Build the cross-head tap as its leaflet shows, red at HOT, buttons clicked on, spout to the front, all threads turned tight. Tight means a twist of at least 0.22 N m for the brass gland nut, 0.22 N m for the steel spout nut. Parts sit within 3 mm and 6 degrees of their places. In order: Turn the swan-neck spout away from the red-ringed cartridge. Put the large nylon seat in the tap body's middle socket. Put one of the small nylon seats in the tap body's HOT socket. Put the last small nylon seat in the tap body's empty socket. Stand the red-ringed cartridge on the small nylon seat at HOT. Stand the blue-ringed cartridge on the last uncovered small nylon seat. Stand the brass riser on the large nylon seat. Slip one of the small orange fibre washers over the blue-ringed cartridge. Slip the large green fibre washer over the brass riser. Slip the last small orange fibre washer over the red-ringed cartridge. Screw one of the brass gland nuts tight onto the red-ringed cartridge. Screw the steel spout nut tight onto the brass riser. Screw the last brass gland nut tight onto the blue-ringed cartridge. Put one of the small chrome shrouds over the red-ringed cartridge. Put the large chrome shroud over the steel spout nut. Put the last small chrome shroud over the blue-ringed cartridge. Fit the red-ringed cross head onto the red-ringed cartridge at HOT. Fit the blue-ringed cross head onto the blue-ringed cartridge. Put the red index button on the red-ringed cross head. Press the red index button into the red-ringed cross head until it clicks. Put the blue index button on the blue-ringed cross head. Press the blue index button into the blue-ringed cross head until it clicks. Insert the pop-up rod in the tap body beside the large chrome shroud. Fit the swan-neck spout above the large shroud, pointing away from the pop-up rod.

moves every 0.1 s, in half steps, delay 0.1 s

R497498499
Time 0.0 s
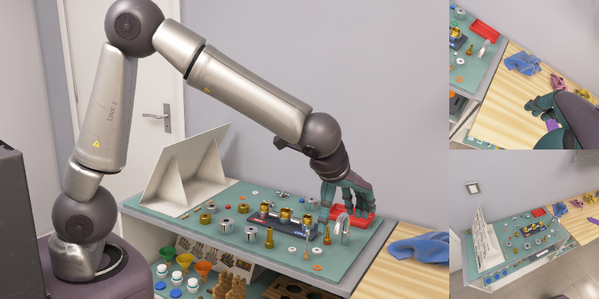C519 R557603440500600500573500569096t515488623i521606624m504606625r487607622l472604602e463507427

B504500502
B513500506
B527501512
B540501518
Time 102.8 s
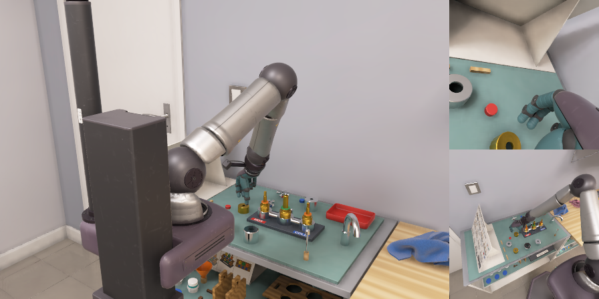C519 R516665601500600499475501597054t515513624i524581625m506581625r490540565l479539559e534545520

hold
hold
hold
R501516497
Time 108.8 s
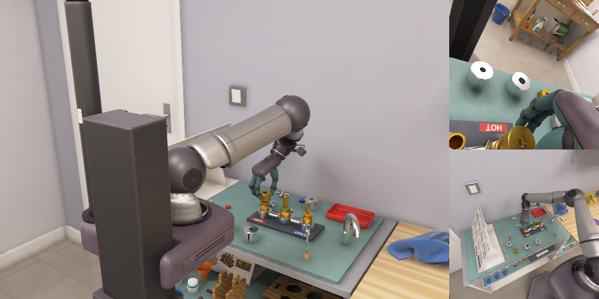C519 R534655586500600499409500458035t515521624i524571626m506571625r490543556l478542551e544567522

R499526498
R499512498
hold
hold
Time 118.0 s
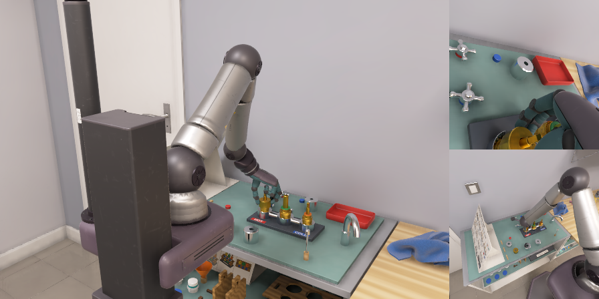C519 R534661586500600501600500510033t515520624i524569625m506569625r490542556l478542551e512534531

R496500497498642501500
R496500497498640501500
R497500499498640501500
R497500499498640501500
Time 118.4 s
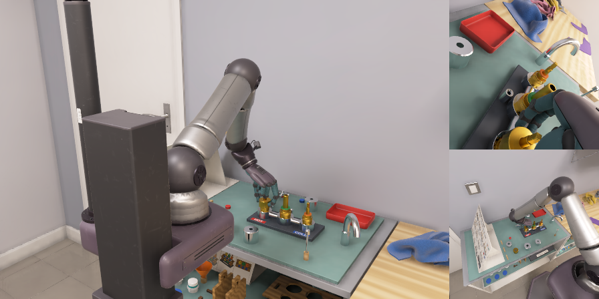C519 R534661585500600501576500435033t515521624i524569625m506569625r490543556l478542551e512544539

R497500499500642500500
R497500499501636502500t503527493i498488497m500488496e554578505
R498500501501602502500t501509499i499496499m500496499
R500500500499560503500t500499500i500501500m500501500
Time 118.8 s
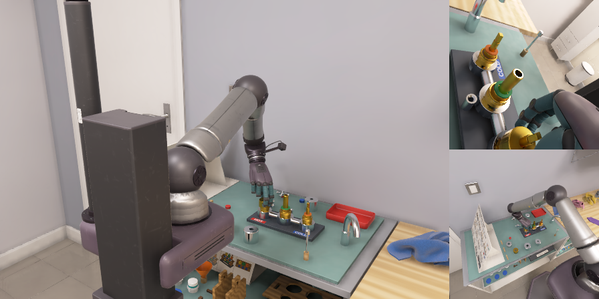C519 R534661585501600500509500400034t515521624i524569625m506570625r490543556l478542551e517556543

R500500500501526502500t500497500i500503500m500503500
R500500500500508500500t500495500i500504500m500504500
R499500498500490500500t501492500i500509500m500509500r500498503l500499501
R499498498500468500500t500495500m500507500r500497504l501498505
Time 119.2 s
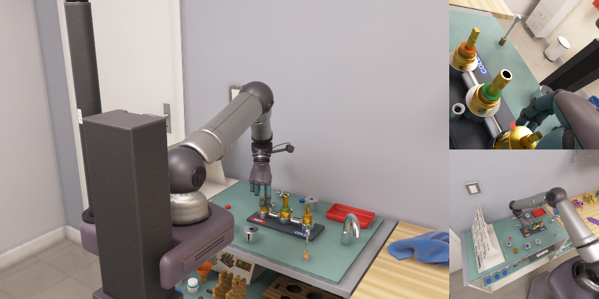C519 R534661585500600500491500400043t515516625i524574625m506574625r490543556l478542551e521560542

R499498498500432500500t500499500i499504500m500504500r500498506l500499504
R499498498500398500500l500499502
R499498498500376500500l500500502
R499498498500364500500t500501500r500500502
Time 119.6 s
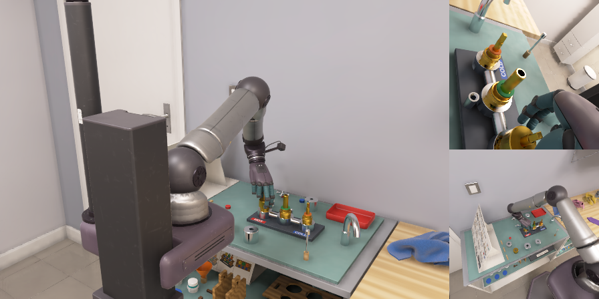C519 R534661585500600500530500405051t515513625i523580625m506580625r490540562l478540555e519557542

R499498498500362500500r500500502
R499498498500360500500r500500502l500500502
R499498498500362500500r500500502
R501496497500362500500
